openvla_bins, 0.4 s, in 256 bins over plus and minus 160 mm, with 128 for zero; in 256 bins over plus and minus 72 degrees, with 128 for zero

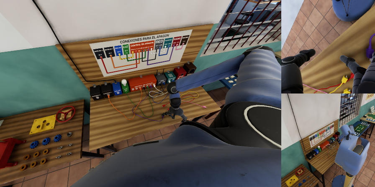R 326 232 848, 29 69 66, -81 -19 56, 120, tips 0 -52 177, 15 130 152, -15 51 178. Base. Head -20 54. Camera 879, 0 -58 -81

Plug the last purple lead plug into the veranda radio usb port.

126 128 129 128 128 128 194 128 128 128 128 124 132 128 128 128 128 128 128 128 128
